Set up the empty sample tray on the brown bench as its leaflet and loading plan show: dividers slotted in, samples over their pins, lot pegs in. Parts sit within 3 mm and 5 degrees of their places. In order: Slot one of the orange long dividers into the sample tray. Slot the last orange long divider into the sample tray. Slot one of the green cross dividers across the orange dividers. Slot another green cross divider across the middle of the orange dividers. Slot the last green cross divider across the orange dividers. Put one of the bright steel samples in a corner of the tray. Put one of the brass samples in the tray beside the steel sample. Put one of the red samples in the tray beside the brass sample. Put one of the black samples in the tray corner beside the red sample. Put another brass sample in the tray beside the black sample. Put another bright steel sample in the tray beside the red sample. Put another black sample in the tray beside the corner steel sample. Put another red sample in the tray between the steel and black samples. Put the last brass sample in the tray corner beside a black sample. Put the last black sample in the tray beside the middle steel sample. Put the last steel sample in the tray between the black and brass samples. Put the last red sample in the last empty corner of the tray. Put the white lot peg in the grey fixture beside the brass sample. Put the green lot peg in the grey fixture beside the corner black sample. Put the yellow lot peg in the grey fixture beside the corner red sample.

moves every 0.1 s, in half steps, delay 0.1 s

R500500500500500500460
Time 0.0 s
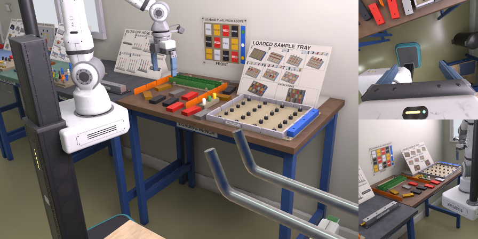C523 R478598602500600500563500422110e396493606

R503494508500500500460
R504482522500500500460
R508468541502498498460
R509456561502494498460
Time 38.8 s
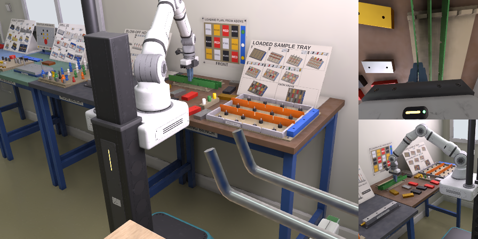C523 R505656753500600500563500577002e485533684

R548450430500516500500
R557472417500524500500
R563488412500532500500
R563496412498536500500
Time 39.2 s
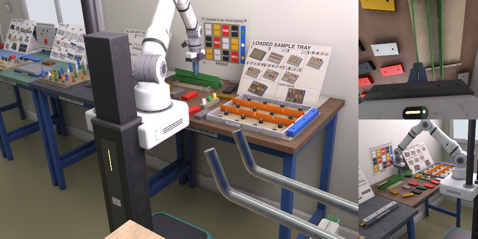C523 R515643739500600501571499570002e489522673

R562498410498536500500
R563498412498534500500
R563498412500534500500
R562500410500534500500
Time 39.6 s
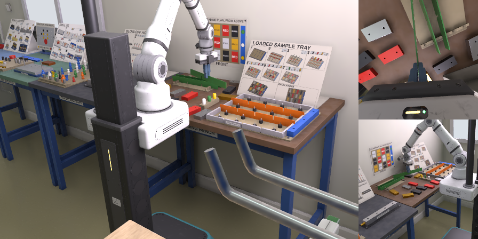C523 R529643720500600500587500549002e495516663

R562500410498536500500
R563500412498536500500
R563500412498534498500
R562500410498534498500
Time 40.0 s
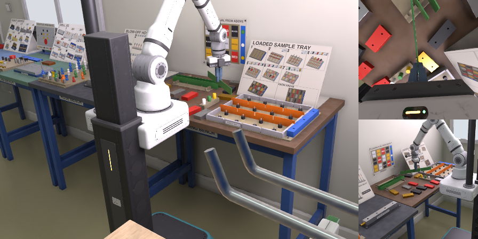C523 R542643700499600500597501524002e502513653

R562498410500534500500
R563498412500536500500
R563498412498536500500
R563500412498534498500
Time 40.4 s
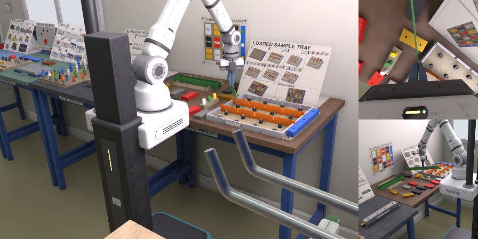C523 R556643681499600500600501498002e509512643

R563500412498534498500
R561500412500536500500
R563498412500536500500
R563498412498534500500
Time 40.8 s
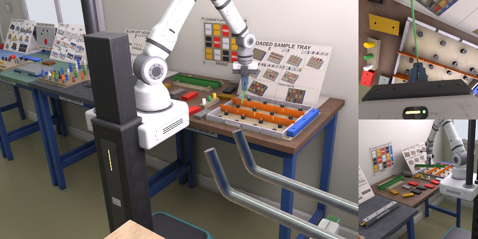C523 R569643662499600500596501471002e515512634

R563498412498534500500
R563500412498534500500
R565500412500532498500
R561502416500524498500
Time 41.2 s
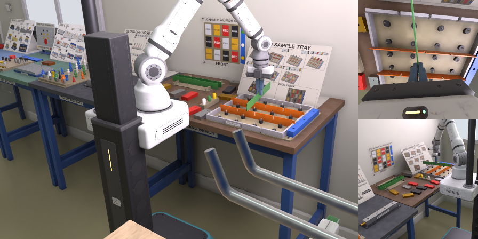C523 R583643642499600500585501448002e522514625

R555508421498516500500
R548514434498508500500
R536518451
R521520470
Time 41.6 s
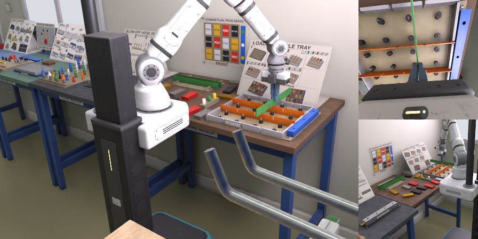C523 R595645625499600500578501437002e529519617

R509518489
R502514498
R498508500
hold
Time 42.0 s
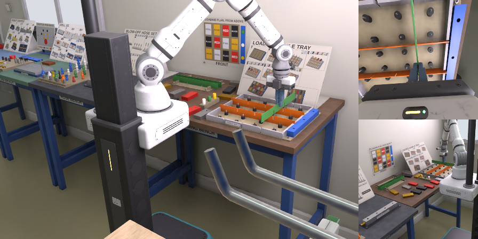C523 R597648621499600499578500437002e533522615

R500500500
hold
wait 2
R500508500
R500518500502502500500
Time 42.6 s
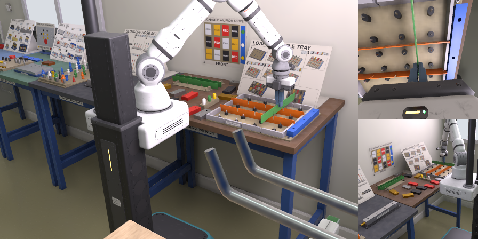C523 R597649621499600499578500437002e533522615

R500524500
R500524500
R500524500
R500522500
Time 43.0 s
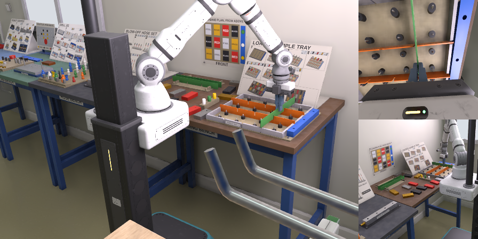C523 R597655621499600500577501436002e536525615

R500524500
R500528500
R502528502
R502530502
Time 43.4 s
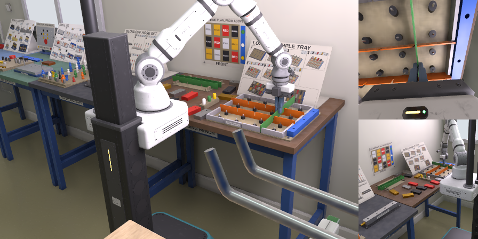C523 R597656621500600500577500436002e537526615

hold
hold
R500518500500500500500
R500510500
R500502500
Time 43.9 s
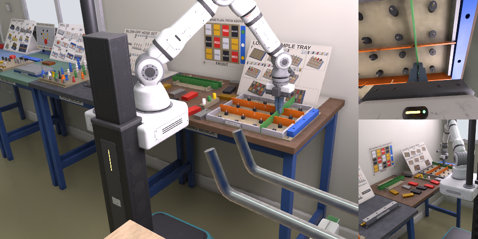C523 R597657621500600500577500436002e537526615

R500496500
R498494502
R498494502500498500500
R498498502
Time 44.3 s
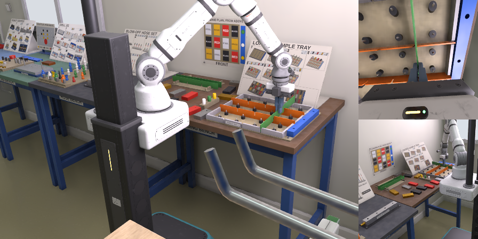C523 R597656621500600500577500437002e536525615

R500502500
R500506500
R500508500
R500506502
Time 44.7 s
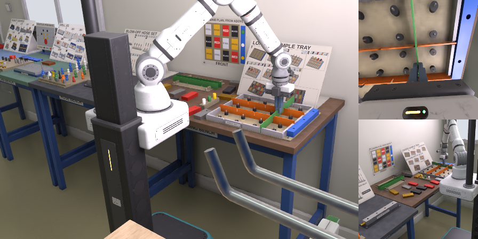C523 R597656621500600500578500437002e536526615

R500504502
R500502500
R502502498502502498500
hold
R502502498
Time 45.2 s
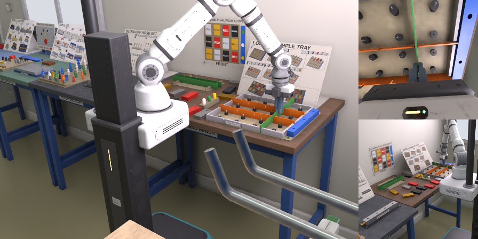C523 R597657621500600500578500437002e537526615

hold
R502500500
hold
R500500502
hold
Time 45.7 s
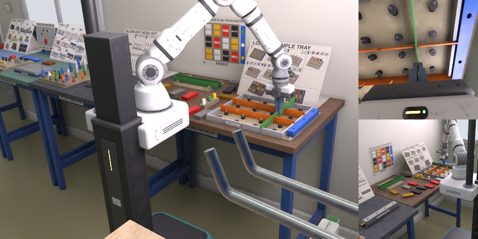C523 R597657621500600500577500437002e537526615

hold
hold
R500506500
R500510500
R500510500
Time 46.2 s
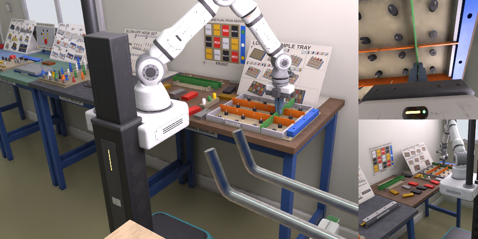C523 R597658621500600500577500437002e537526615

R502508500
R502508502
R500506502
hold
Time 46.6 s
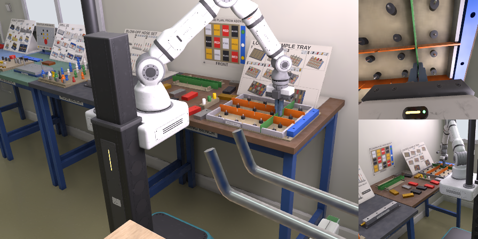C523 R597660622500600500577500437002e538528616

hold
R500500500500500500500
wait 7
R500500500500500500518
hold
hold
hold
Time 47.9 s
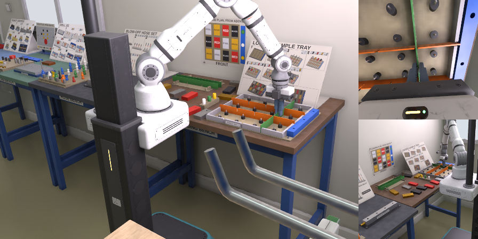C523 R597660622500600500577500437006e538528616

hold
hold
R500496500
R500480500
R498462502502500500500
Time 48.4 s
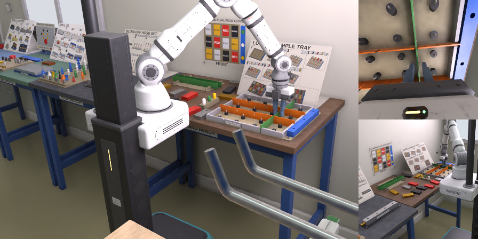C523 R597660622500600500577500437020e538527616

R493438515502498500500
R487424535500494500500
R479434564500484500500
R475454586500474500500
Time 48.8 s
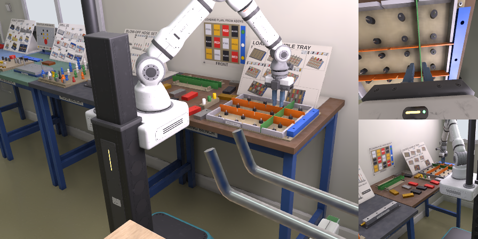C523 R596647625500600501579500438020e531520617

R474476595500468500500
R470488597500464500500
R468496595500462502500
R466500595500462502500
